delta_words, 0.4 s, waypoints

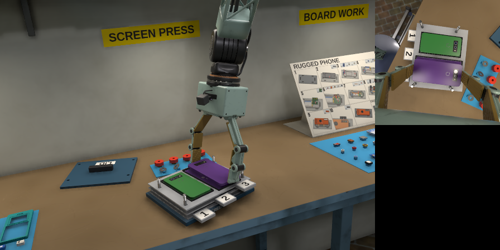R 36 416 845, -18 98 -10, -58 -2 82, 155. Base. Camera 1277, -3 31 95, 100 9 0

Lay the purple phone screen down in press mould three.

R left 1 down 9 near 1 tipnear 2 tipleft 3 close 9 B500500500
